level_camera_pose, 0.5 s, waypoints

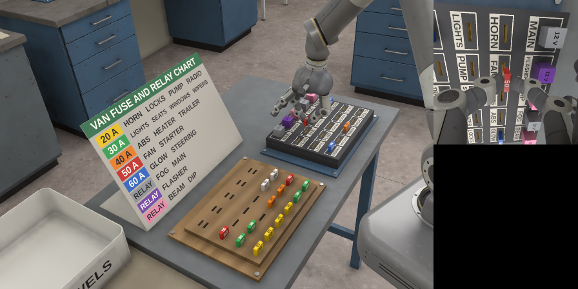R 214 729 1126, -8 99 6, -82 -10 57, 1, tips 0 -12 174, 30 99 175, 0 12 177, -30 98 175. Camera 799, -5 58 81, 100 9 0
R553682531492599506418490557001t500500500i500500500m500500500r500500500

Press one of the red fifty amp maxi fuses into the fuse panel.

R553688531492599506418490557000t500532481i500497500m500451465r500496502
